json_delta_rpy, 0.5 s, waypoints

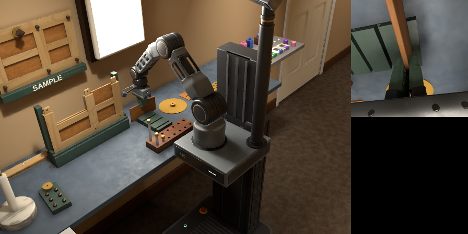R 33 -495 913, 1 0 -100, 1 -100 0, 5. Base. Camera 1062 884 1964, -56 -61 -56, -71 70 -5

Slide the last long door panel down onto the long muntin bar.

{"arm": {"position": {"x": -25.0, "y": 45.1, "z": 185.0}, "rotation": {"roll": -1.2, "pitch": 3.7, "yaw": 1.5}, "grip": 0.00}}
